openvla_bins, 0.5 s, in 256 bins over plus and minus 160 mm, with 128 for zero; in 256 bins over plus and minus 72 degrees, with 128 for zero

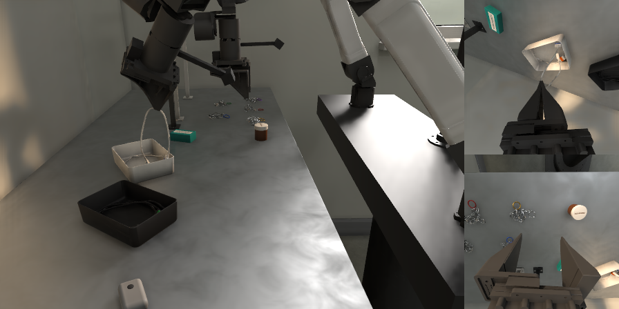R 43 -179 993, 4 93 37, -11 37 -92, 75. L -146 -98 699, -51 62 60, 11 74 -66, 0. Camera 335, -2 -92 -39

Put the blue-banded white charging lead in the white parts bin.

128 128 128 128 128 128 255 134 137 125 142 109 106 0
